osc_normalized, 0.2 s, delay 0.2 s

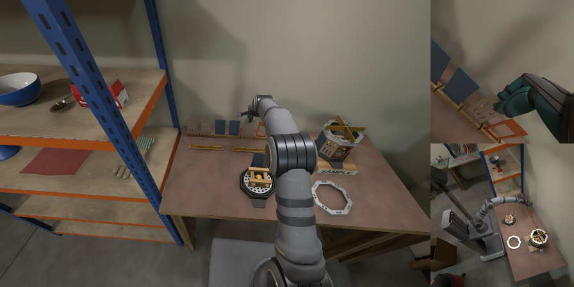R 684 54 127, 9 0 -100, 100 2 9, 0, tips 12 32 104, 18 42 106, 3 43 105. Base. Camera 20 166 667, 68 6 -73, 9 -100 0

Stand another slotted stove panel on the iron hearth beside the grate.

[-0.267, 0.113, 0.040, -0.001, 0.004, -0.153, 1.00, 0.000, 0.000, 0.000, 0.002, 0.006, 0.001, 0.000, 0.000, 0.000, 0.000, 0.000, 0.000]
